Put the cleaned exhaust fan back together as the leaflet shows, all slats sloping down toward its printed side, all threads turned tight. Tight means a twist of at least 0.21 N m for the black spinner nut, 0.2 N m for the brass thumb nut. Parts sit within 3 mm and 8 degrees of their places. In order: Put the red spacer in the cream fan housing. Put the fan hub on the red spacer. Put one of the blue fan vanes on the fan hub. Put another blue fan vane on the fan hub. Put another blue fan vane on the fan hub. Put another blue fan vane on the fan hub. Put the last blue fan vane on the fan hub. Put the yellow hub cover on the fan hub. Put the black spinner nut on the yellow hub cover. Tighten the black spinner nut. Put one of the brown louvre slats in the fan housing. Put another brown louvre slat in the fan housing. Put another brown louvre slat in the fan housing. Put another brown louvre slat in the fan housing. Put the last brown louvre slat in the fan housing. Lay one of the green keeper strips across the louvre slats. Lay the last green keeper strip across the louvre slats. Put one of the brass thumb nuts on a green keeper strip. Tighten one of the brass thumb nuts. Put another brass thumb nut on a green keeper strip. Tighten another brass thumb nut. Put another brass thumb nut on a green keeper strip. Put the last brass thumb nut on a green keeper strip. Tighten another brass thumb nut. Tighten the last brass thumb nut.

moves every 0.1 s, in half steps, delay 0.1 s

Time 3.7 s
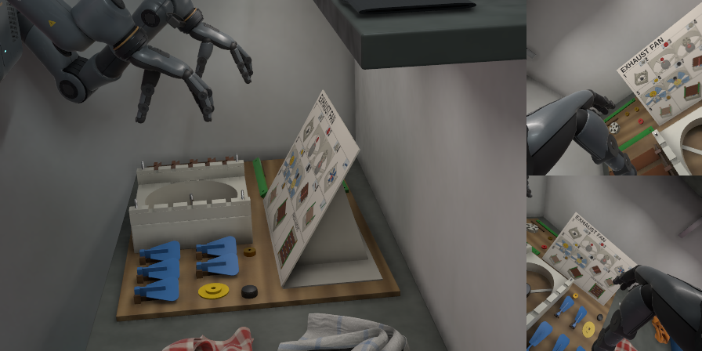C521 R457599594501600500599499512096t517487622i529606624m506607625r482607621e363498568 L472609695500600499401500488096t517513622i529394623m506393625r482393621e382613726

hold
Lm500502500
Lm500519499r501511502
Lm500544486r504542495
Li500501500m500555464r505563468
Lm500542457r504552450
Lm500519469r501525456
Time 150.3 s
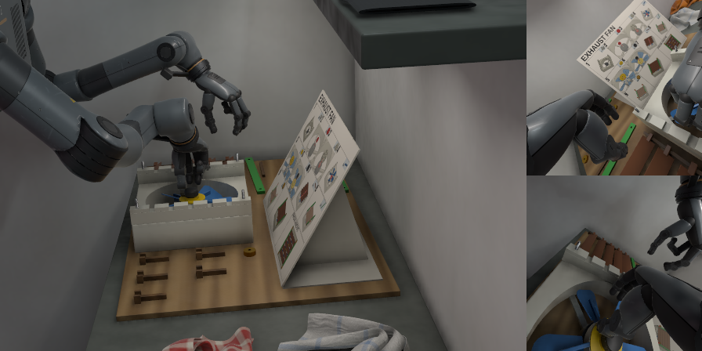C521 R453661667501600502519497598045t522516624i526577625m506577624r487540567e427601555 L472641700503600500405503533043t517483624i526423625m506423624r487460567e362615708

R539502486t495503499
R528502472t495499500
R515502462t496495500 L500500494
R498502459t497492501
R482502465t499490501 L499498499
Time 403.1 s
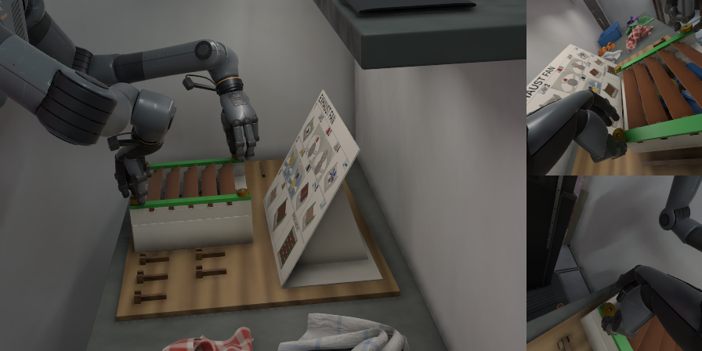C521 R429650626501600501445500584038t517520624i526574625m506574624r487540567e431575523 L479650683500600500456500590038t517480624i526426625m506426625r487459567e383604715

R481498503 L517498495
R470498500 L530500494
R467500508t501504500 L530500486
R471500518t502507500 L525498474t499495500
R482500530t501509499 L511498468t500494499
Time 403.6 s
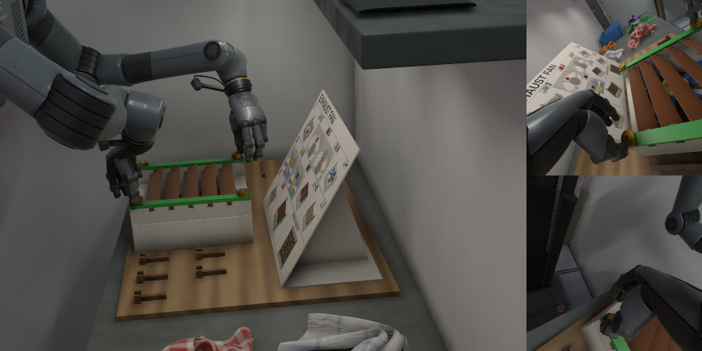C521 R423650627501600501445500584044t517513624i526574625m506574624r487540567e430576523 L485650681500600500456500590042t516484624i526426625m506426625r487459567e388604714

R497498538t499510499 L496498466t502493499
R515498535t497509499 L481500474500498500500
R529498525t495505499 L472502485
R535500509t495501500 L470502497t500502501
R534500493t499497500 L471500510
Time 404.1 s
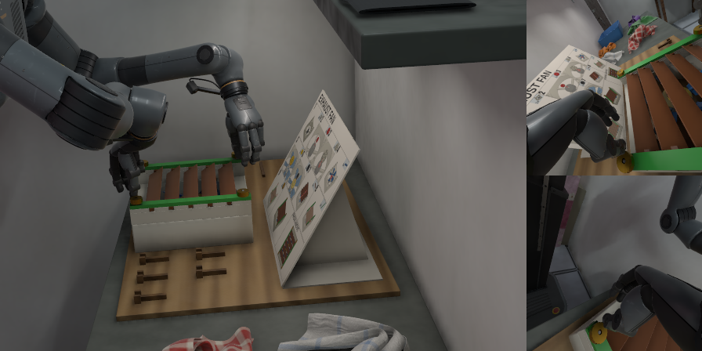C521 R425650635501600501445500584032t517525623i526574625m506574624r487540567e433579529 L481650674500600500455500589035t517477623i526426625m506426625r487459567e387606712

R524500478t500495501 L478498523t500504501
R511498471 L487500533t500506501
R496500469 L501500537t498509501
R483500472t502497500 L518500535t496509501
R474502480t504499500 L531500523t494509500
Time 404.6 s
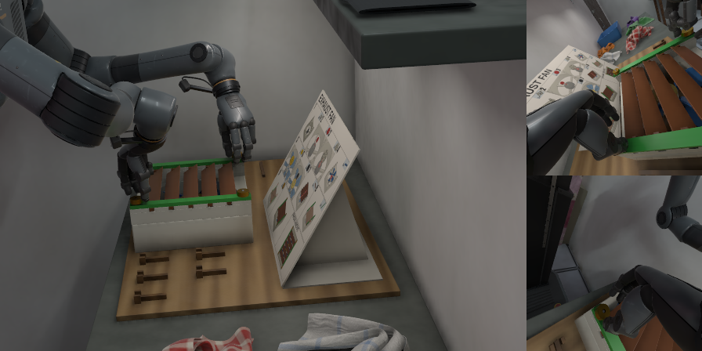C521 R429650628502600502445500584038t514519624i526574625m506574624r487540567e432576525 L478650680499600500455500589036t521479624i526426625m506426625r487459567e382605715

R468502491 L539498508
R466502507t504503500 L535498487t497500499
R468500521t503505500 L524498476t499498500
R480498532t502507499 L507500472t501496500
R494498538t500509499 L494500470t502495500
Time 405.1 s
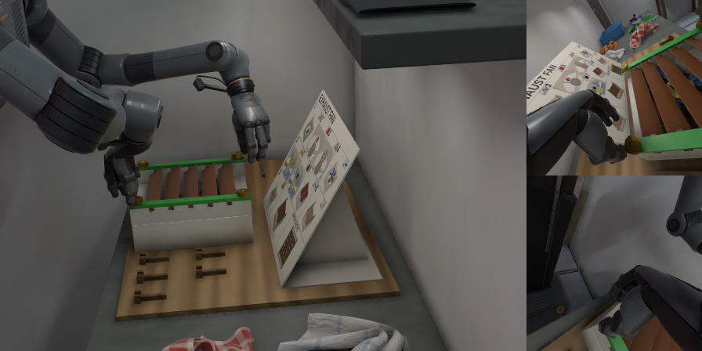C521 R422650629501600501445500584043t520514624i526574625m506574624r487540567e430578524 L486650679499600500455499589042t514485624i526426625m506426625r487459567e390604713

R514498536t498508499 L483500475t503495500
R529500525t496506499 L471502483
R535500509t495502500 L465502497t505498500
R531500493t496499500 L466500510t504501500
R524498478 L475500523
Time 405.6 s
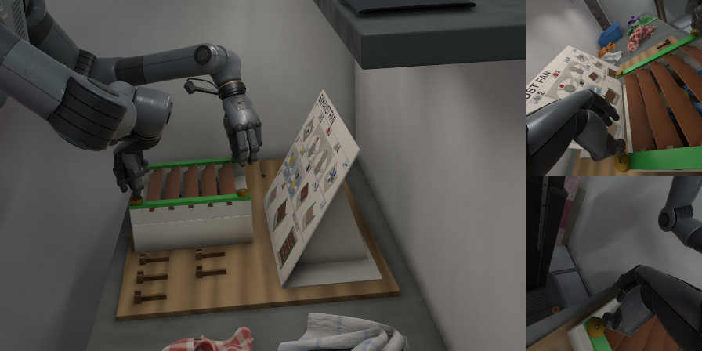C521 R427650634501600501445500584032t518526623i526574625m506574624r487540567e433579530 L480650675500600500455500589033t517476623i526426625m506426625r487459567e385606713

R513498472t498496501 L487500533t501505501
R500502467t500494501 L504500534t499505501
R486502470t501494501e490488474 L520500531t497506501
R473502479t503496501 L532500520t496506501
R465502491t505498501 L536500507
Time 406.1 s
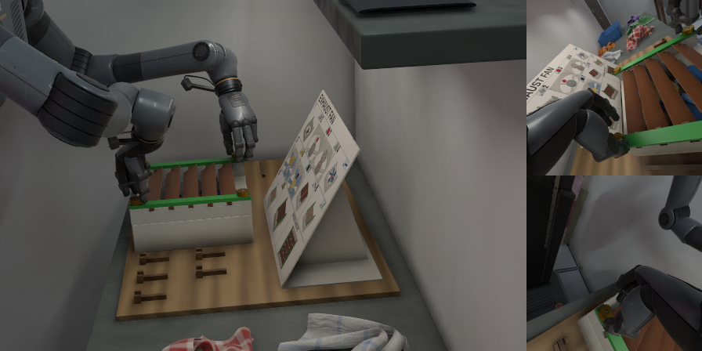C521 R428650627502600501445500584039t513518623i526574625m506574624r487540567e431576524 L479650682499600500455500589040t521482624i526426625m506426625r487459567e383605715

R467500508t504502500 L534498490t495499500
R472500523t503504500 L527498476t496496499
R483500532t501506499 L511500468t498495499
R498498537t500507499 L497500467t500495499
R515498535t498508499 L481500474t502496500
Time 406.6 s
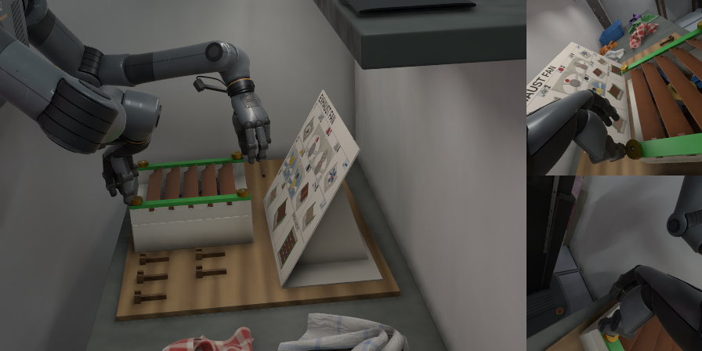C521 R421650630501600501445500584041t521516624i526574625m506574624r487540567e431579525 L486650677499600500455499589039t514482623i526426625m506426625r487459567e390604713

R530498527t495506499 L472500485
R536498510t493502500 L468502497t503499500
R534500493t495499500 L468502510t503501500
R525500480t497497500 L478500523t502503500
R513500472t500496500 L487500533t502507501
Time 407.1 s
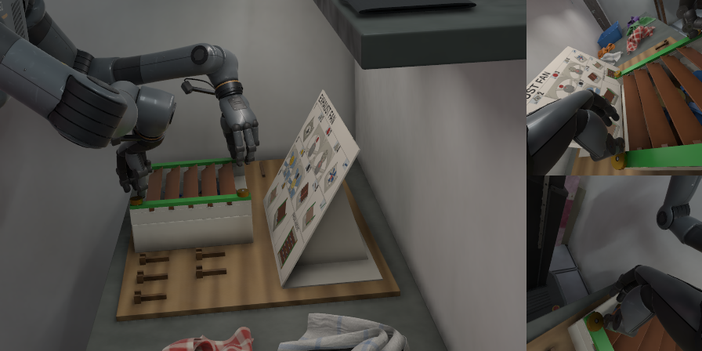C521 R429650633501600501445500584033t516524623i526574625m506574624r487540567e433578529 L479650675500600500455500589031t517474622i526426625m506426625r487459567e384606714

R499500469t501495501 L502500538t500509502
R487500474t502496501 L515500535t497510502
R488502484t503497501 L516500523t495510501
Rt504499500
Rt504501500 L506500503t496501500
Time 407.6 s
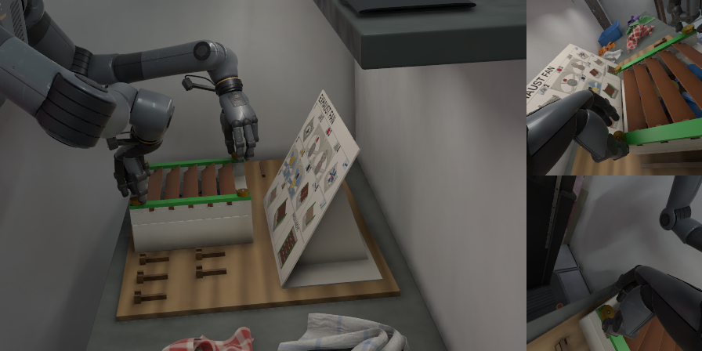C521 R428650627501600501445500584040t515517624i526574625m506574624r487540567e431576523 L479650682499600500455500589041t518484624i526426625m506426625r487459567e383604716

Rt503502500 Lt499497500
Rt502502500 Lt500496500
Rt501503500
Rt500503500 Lt501497499
Lt501497499
